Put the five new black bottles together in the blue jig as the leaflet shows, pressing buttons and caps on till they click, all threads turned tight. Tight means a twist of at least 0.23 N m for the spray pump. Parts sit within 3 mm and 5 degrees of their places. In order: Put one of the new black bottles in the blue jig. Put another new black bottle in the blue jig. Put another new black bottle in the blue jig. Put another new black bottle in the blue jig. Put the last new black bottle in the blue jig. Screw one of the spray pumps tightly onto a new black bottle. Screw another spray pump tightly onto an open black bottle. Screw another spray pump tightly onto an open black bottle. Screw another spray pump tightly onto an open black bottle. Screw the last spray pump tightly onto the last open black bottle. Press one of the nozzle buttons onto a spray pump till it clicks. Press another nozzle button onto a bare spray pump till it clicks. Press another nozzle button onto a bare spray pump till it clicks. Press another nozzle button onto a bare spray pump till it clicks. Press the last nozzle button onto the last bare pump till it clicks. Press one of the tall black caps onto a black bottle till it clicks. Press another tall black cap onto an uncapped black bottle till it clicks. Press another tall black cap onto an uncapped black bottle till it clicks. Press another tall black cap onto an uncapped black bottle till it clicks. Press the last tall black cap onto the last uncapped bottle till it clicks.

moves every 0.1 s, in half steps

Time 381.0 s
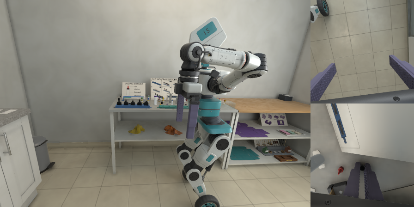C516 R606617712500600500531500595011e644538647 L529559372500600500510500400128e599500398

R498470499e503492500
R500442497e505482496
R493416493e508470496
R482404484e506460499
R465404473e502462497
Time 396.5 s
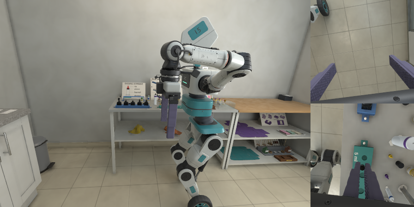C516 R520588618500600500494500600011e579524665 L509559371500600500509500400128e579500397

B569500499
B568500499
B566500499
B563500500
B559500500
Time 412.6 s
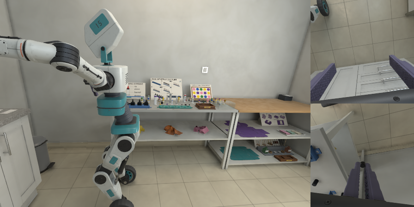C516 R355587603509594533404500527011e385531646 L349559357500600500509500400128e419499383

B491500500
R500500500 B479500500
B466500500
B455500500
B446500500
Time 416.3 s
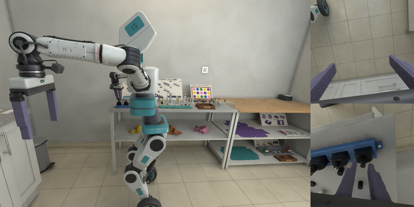C516 R411597608509594533404500527027e442533651 L405559362500600500509500400128e475499388

R499480504
R497466515
R491470540497502500500
R485482568494504501500
R483490586490508503500
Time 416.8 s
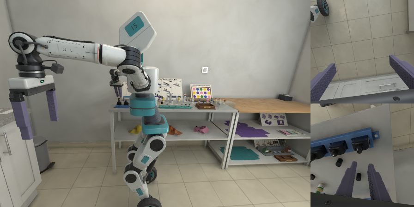C516 R409591617509595530404500529027e451531654 L405559362500600500509500400128e475499388

R480494594489508505500
R480496596491508506500
R480498596492508504500
R478500595490508503500
R478502595489508505500
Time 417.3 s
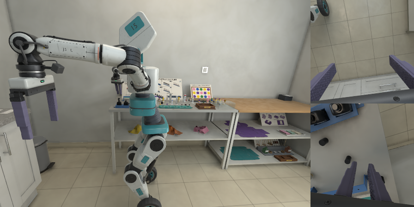C516 R403590643509598519407501537027e468529656 L405559362500600500509500400128e475499388

R478502595491508506500
R478502595493508507500e506504502
R478504595491508506500e498508503
R477510594491508506500
R478518592493508507500
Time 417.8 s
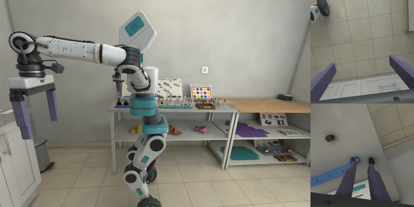C516 R397591669505600508410501544027e469530656 L405559362500600500509500400128e475499388

R477528590493508507500
R477542580493508507500
R482556566494508505500
R488556541495504504500
R493548517499502502500
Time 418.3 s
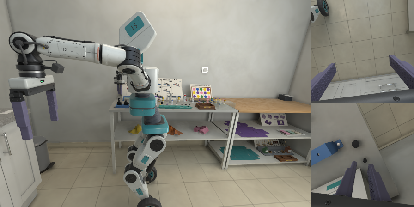C516 R393603689501600499413501550027e460531656 L405559362500600500509500400128e475499388

R495528504
hold
hold
hold
hold
hold
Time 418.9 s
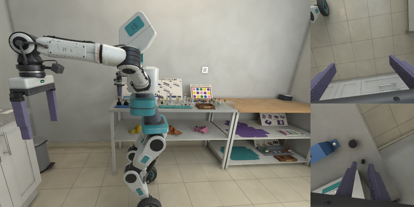C516 R392606690500600500414500550027e459531656 L405559362500600500509500400128e475499388

hold
R498500499
hold
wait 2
R497518500
R497534500
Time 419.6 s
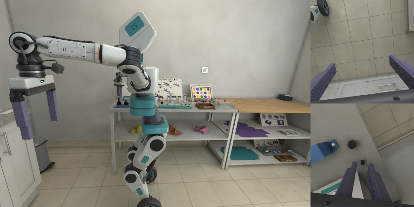C516 R392609689501600500414500550027e458532656 L405559362500600500509500400128e475499388

R497538500
R497534500
R500530500
R500524500
R500512500
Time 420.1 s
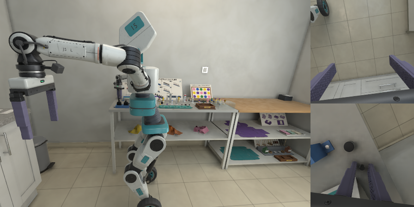C516 R392617690501600500414500550027e456533655 L405559362500600500509500400128e475499388

hold
R500500500499500502500
hold
hold
R500500500500500500473
hold
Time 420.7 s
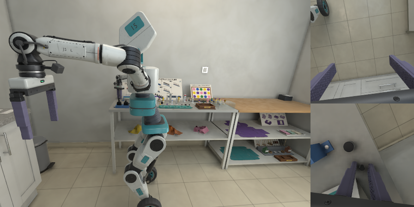C516 R392617690500600500414500550027e456533655 L405559362500600500509500400128e475499388

hold
hold
hold
hold
R500496500
R501474498
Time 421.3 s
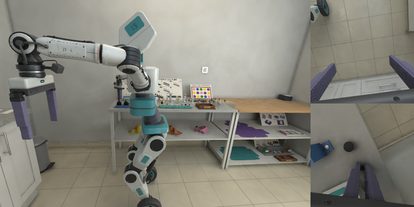C516 R392617690500600500414500550011e456533655 L405559362500600500509500400128e475499388

R501450496
R502428487
R504416471
R508420451
R509432433
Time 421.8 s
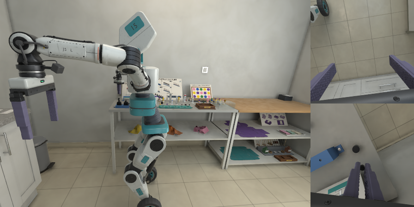C516 R393598683499600500414499550011e463530656 L405559362500600500509500400128e475499388

R511448419
R514464409e530500502
R514480402e523504502
R513490399e516504502
R513496399
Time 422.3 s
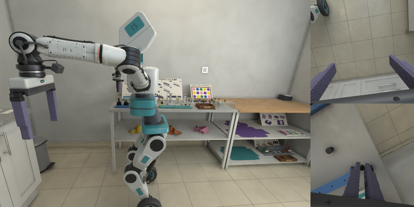C516 R396588659499600501414499550011e471530656 L405559362500600500509500400128e475499388

R515500400
R515502397
R515502397
R513502399
R513502399
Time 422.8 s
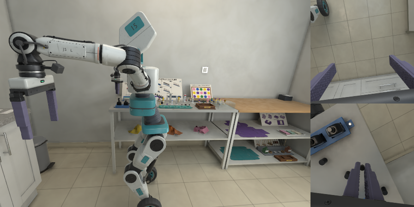C516 R400588631499600501414499550011e471529656 L405559362500600500509500400128e475499388

R513502399498500499500
R513500406
R511500427
R507502449
R504502474
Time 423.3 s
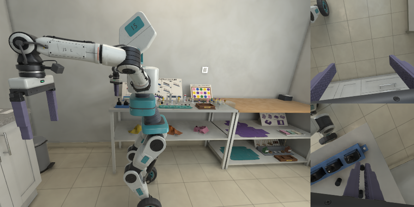C516 R404588609500600500414499550011e462530656 L405559362500600500509500400128e475499388

R501500491
hold
hold
hold
hold
B496500500
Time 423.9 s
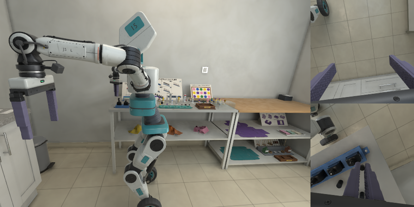C516 R404588608500600500414500550011e461530656 L405559362500600500509500400128e475499388

B484500500
B468500500
B457500499
B454500499
B460500500
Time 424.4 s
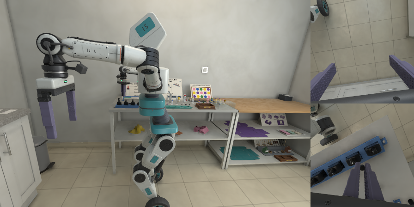C516 R424588610500600500414500551011e479530658 L425559364500600500509500400128e492499390

B473500500
B489500500
hold
hold
hold
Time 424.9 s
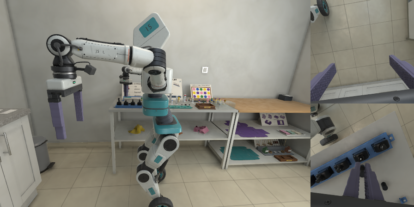C516 R428588610500600500414500551011e486530658 L429559364500600500509500400128e499500390

hold
hold
hold
R500522490
R500542483
R499540487
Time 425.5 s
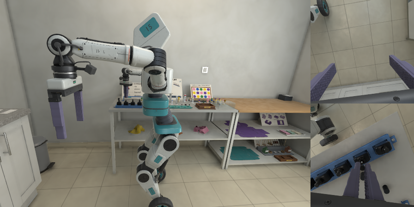C516 R428593609500600500414500551011e485530658 L429559364500600500509500400128e499499390

R499530494
R501526498
R500520500
R500512500
hold
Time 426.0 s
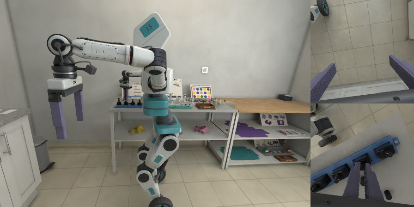C516 R428598608499600500414499551011e484531658 L429559364500600500509500400128e499499390

hold
R502506501498500499510
R502502501498500499516
R500500500
hold
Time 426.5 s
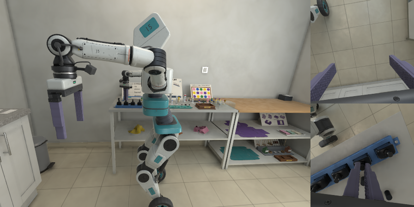C516 R428598608500600499414500551011e485531658 L429559364500600500509500400128e499500390

hold
R502496501
R502478504500498500500
R503462512500496500509
R514466539500488500500
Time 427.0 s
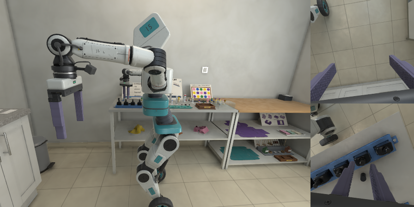C516 R429592610500600499412500548036e486530658 L429559364500600500509500400128e499499390

R524484566500478500500
R526514573501476498500
R523540561501476498500
R513550537502480501500
R506546516502488501500
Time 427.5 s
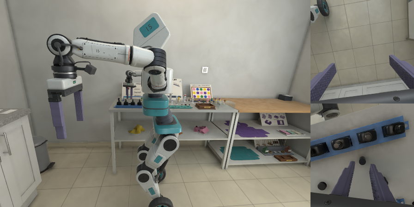C516 R434599625500600500404500529036e501527658 L429559364500600500509500400128e499500390

R502528504500494500500
hold
R500500500
hold
R500502500
R500518500e499510502
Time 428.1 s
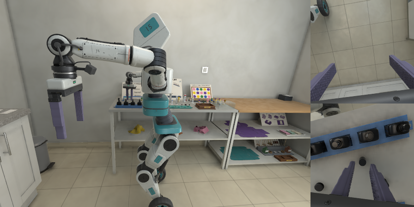C516 R434602625500600500404500528036e502527658 L429559364500600500509500400128e499499390

R500538500e494508501
R497546500
R500546500
R500536500
R500526500
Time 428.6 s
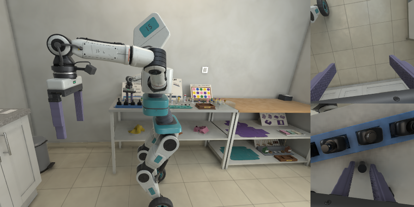C516 R434614625500600500404500528036e499528658 L429559364500600500509500400128e499499390

R500514500
hold
hold
R500500500500500500464
hold
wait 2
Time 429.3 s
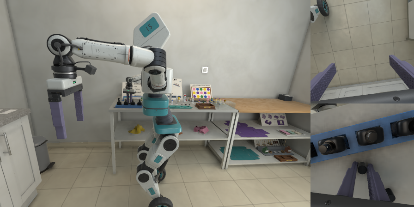C516 R434615625500600500404500528020e499528658 L429559364500600500509500400128e499499390

hold
hold
R500496500
R500478500
R500454500
R498432496
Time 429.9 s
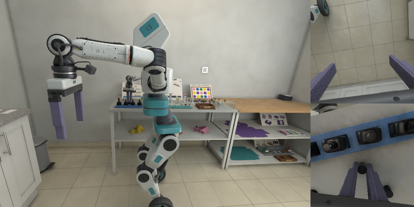C516 R434610625500600500404500528019e500527658 L429559364500600500509500400128e499499390

R497420490
R494414484
R490416473
R484430457
R481448444
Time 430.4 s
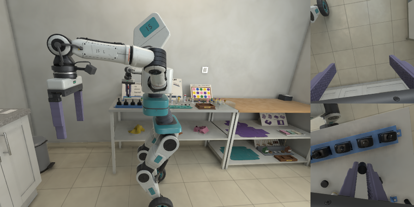C516 R432588619500600500404500528019e496528659 L429559364500600500509500400128e499499390

R481470447
R485488460
R492498477500500500500
hold
hold
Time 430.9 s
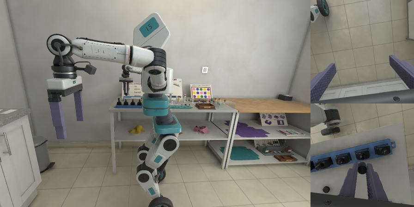C516 R429583610500600500404500528019e485529658 L429559364500600500509500400128e499499390

hold
R497526493
R495550487
R497558488
R499550494
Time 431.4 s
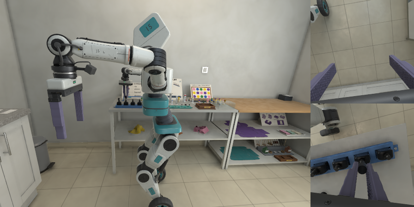C516 R428592608500600500404500528019e484530658 L429559364500600500509500400128e499499390

R500534500499508502500
R499520502499520502500
R500510500500548500500
R500506500500578500500
R500504500500592500500
